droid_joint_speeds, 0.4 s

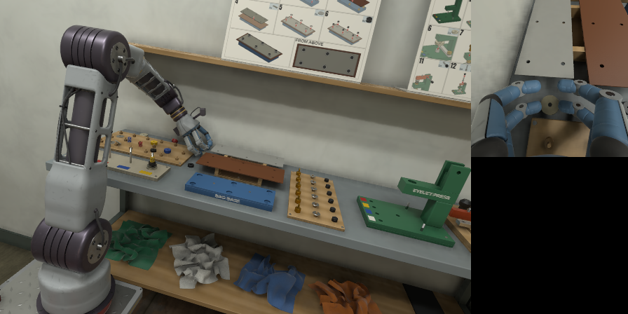R joints -2 9 107 -48 69 -164, 767 -162 7, 6 -70 -72, -100 -9 0, 22, tips 18 -19 130, 18 19 130, -18 21 131, -18 -21 131. Torso joints 52. Base. Camera -172 -417 379, 92 14 -36, 21 -97 15

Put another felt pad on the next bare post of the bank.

[0.00, -0.01, -0.01, 0.00, 0.01, -0.01, 0.86, 0.000, 0.001, -0.002, 0.000, -0.008, -0.005, 0.000, -0.013, -0.006, 0.000, 0.015, -0.009, 0.000, 0.000, 0.000, 0.000]
